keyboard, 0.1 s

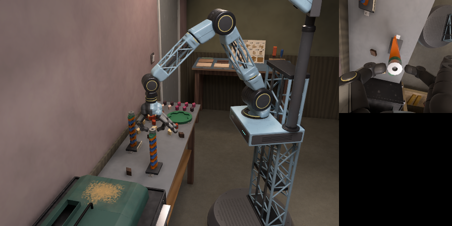R -109 764 1384, 0 100 0, 100 0 -1, 43, tips 0 -34 158, 30 122 159, 0 32 160, -30 124 157. Base. Camera 1017, -1 43 90, 100 2 0

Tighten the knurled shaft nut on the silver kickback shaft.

-
